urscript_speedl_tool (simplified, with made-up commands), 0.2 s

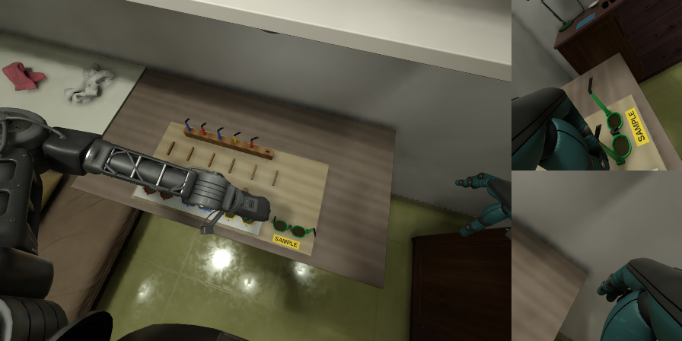R 477 480 99, 0 100 0, 30 0 96, 96, tips 15 -12 123, 21 106 124, 4 106 125, -13 107 122. L 0 654 100, 1 100 0, -99 1 12, 0, tips 15 -39 125, 17 -49 125, 6 -44 68, -10 -42 61. Base. Head 17 69. Camera 821, 0 93 36, 100 0 0

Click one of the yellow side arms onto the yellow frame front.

right: speedl(in_tool([0.000, 0.000, 0.000, 0.00, 0.00, 0.00]), a=5)
right: rq_move(0)
right: set_thumb([0.000, 0.000, 0.000])
right: set_index([0.000, 0.000, 0.000])
right: set_middle([0.000, 0.000, 0.000])
right: set_ring([0.000, 0.000, 0.000])
left: speedl(in_tool([0.000, 0.001, 0.003, 0.00, 0.00, 0.00]), a=5)
left: rq_move(254)
left: set_thumb([0.000, 0.000, 0.000])
left: set_index([0.000, 0.000, 0.000])
left: set_middle([0.000, 0.000, 0.000])
left: set_ring([0.000, 0.000, 0.000])
set_base([0.000, 0.000, 0.00])
set_head([0.00, 0.00])
